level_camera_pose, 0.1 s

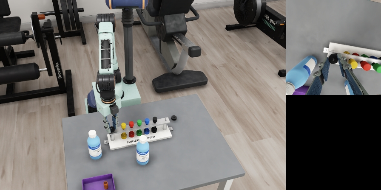R -142 1028 910, 1 100 0, 76 -1 65, 27. Base. Camera 2034, 1 67 74, 100 -1 0
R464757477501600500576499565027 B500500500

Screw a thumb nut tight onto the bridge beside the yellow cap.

R464757477501600500566499575017
